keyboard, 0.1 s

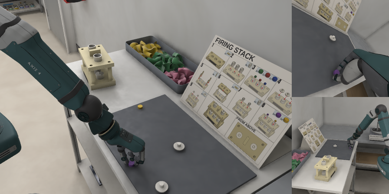R -41 665 572, 1 100 0, 98 0 -21, 9, tips 15 27 125, 16 58 125, 6 44 73. Base. Camera 688, 0 59 81, 100 0 0

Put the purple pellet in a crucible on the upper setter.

> a1 r9 w5 q1 x9
